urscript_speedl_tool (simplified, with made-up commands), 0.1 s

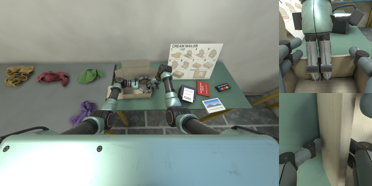R 92 687 439, -34 94 -2, -94 -34 -5, 6, tips 0 -12 144, 12 11 145, -12 11 145. L 79 613 427, 98 17 6, 4 12 -99, 81, tips 0 50 146, 12 -48 147, -12 -48 146. Base. Head 0 60. Camera 711, 0 87 50, 100 0 0

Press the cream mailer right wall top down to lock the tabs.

right: speedl(in_tool([0.000, 0.000, 0.000, 0.00, 0.00, 0.00]), a=5)
right: rq_move(255)
right: set_thumb([0.000, 0.000, 0.000])
right: set_index([0.000, 0.000, 0.000])
right: set_middle([0.000, 0.000, 0.000])
left: speedl(in_tool([-0.006, -0.009, 0.006, -0.01, -0.09, 0.00]), a=5)
left: rq_move(91)
left: set_thumb([0.000, 0.000, 0.000])
left: set_index([0.000, 0.000, 0.000])
left: set_middle([0.000, 0.000, 0.000])
set_base([0.000, 0.000, 0.00])
set_head([0.00, 0.00])
